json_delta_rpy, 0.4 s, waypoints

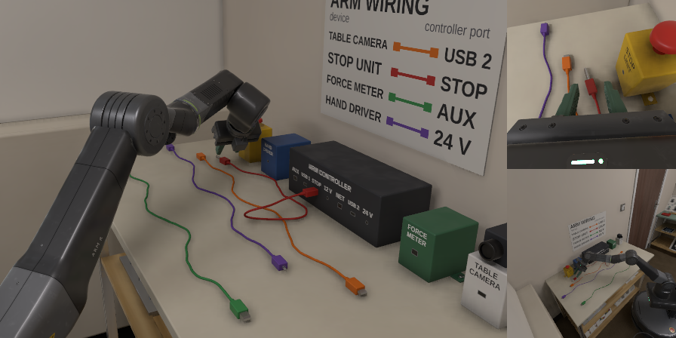R 891 72 49, 52 52 -68, 71 -71 0, 40. Base. Camera -271 -520 473, 86 38 -35, 41 -91 0

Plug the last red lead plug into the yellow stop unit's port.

{"arm": {"position": {"x": 11.7, "y": 13.6, "z": -32.3}, "rotation": {"roll": -0.5, "pitch": 0.0, "yaw": -2.0}}, "base": {"forward": 0.1, "left": -0.1, "turn_left": 0.0}}
